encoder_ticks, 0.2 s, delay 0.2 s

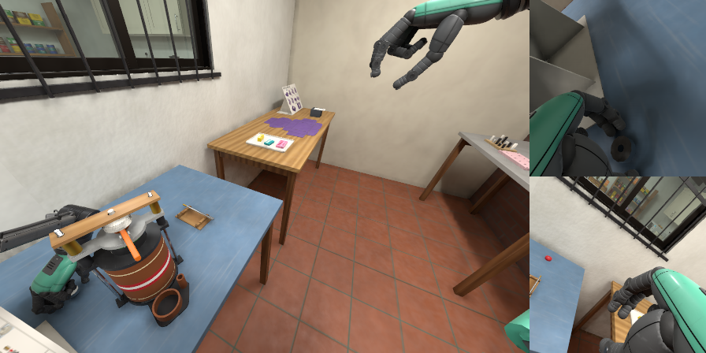R joints 89 81 -29 95 111 -87 -11, 434 -375 548, 28 20 -94, 77 54 35, 30, tips 15 24 124, 24 69 126, 6 69 125, -10 40 66, -22 39 59. L joints 88 32 -117 50 92 -96 160, 518 381 15, 0 0 -100, 78 -62 0, 48, tips 15 -15 124, 24 -78 125, 6 -78 125, -10 -40 66, -21 -39 60. Torso joints 238. Base. Head -19 27. Camera 145 -29 568, 78 -29 -56, -32 -95 4
3064,2975,1715,3134,3314,1061,1917,30,15,24,124,24,69,126,6,69,125,-10,40,66,-22,39,59,3054,2417,722,2619,3090,958,3867,48,15,-15,124,24,-78,125,6,-78,125,-10,-40,66,-21,-39,60,238,0,0,2048,1835,2357

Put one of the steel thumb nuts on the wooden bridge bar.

3064,2975,1715,3134,3314,1061,1917,30,15,24,124,23,70,126,6,69,125,-10,40,65,-21,39,59,3054,2418,722,2620,3089,958,3868,35,15,-22,124,24,-70,125,6,-71,125,-10,-40,66,-21,-39,59,238,0,0,2048,1835,2357
